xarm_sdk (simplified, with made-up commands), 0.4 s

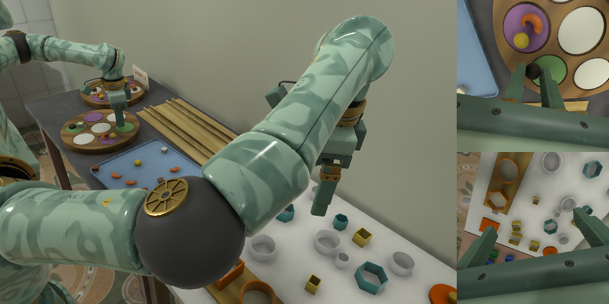R 497 -470 295, 0 0 -100, 77 64 0, 110. L 491 241 72, 0 -1 -100, 29 96 -1, 22. Base. Camera 117 -653 634, 56 58 -59, 74 -67 5
right.set_servo_cartesian([497.2, -470.4, 294.8, -179.8, -0.2, 130.1])
right.set_gripper_position(850)
left.set_servo_cartesian([490.6, 241.3, 71.5, -179.7, 0.0, 163.2])
left.set_gripper_position(168)
base.move(0.0, 0.0, 0.0)

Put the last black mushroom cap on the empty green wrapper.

right.set_servo_cartesian([497.4, -470.5, 294.6, -179.8, -0.2, 130.1])
left.set_servo_cartesian([504.0, 274.6, 61.8, -180.0, -0.2, 163.8])
left.set_gripper_position(166)
base.move(0.0, -0.1, 0.0)
